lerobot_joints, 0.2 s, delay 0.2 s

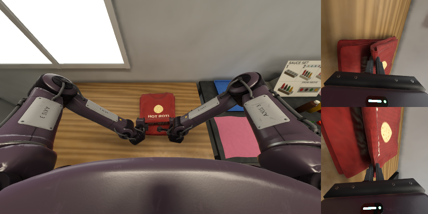R joints 79 14 -139 103 -31 -67 -104, 447 -80 104, 72 0 -69, 69 2 72, 7. L joints 80 24 -145 108 -6 -67 55, 444 120 104, 72 -1 -69, 69 2 72, 7. Torso joints 897. Base. Head 0 57. Camera 126 1 794, 54 0 -84, 0 -100 0
{"right_j1.pos": 79.3, "right_j2.pos": 14.0, "right_j3.pos": -139.1, "right_j4.pos": 103.2, "right_j5.pos": -30.8, "right_j6.pos": -66.7, "right_j7.pos": -104.0, "right_grip.pos": 6, "left_j1.pos": 80.1, "left_j2.pos": 23.7, "left_j3.pos": -144.8, "left_j4.pos": 107.7, "left_j5.pos": -5.9, "left_j6.pos": -67.2, "left_j7.pos": 55.2, "left_grip.pos": 6, "t1.pos": 897.1, "forward.pos": 0.0, "left.pos": 0.0, "turn_left.pos": 0.0, "pan.pos": 0.0, "tilt.pos": 57.4}

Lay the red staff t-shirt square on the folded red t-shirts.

{"right_j1.pos": 77.1, "right_j2.pos": 11.7, "right_j3.pos": -141.7, "right_j4.pos": 101.8, "right_j5.pos": -28.3, "right_j6.pos": -70.0, "right_j7.pos": -103.1, "right_grip.pos": 0, "left_j1.pos": 76.6, "left_j2.pos": 22.8, "left_j3.pos": -147.4, "left_j4.pos": 106.0, "left_j5.pos": 5.6, "left_j6.pos": -69.9, "left_j7.pos": 47.0, "left_grip.pos": 0, "t1.pos": 897.2, "forward.pos": 0.0, "left.pos": 0.1, "turn_left.pos": 0.0, "pan.pos": -0.1, "tilt.pos": 57.3}
